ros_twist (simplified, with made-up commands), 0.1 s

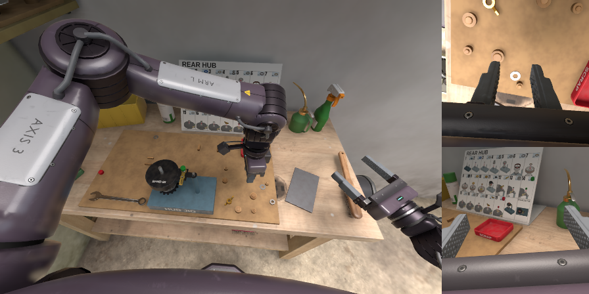R 414 -334 214, 86 51 0, 51 -86 0, 110. L 431 -65 125, 0 0 -100, 99 12 0, 35. Base. Camera 131 2 623, 63 5 -78, 8 -100 0

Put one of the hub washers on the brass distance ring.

right_twist: {linear: {x: 0.000, y: 0.000, z: 0.000}, angular: {x: 0.00, y: 0.00, z: 0.00}}
right_gripper: {position: 0.110}
left_twist: {linear: {x: 0.021, y: -0.164, z: -0.133}, angular: {x: -0.01, y: 0.02, z: 0.81}}
left_gripper: {position: 0.035}
cmd_vel: {linear: {x: 0.000, y: 0.000}, angular: {z: 0.00}}
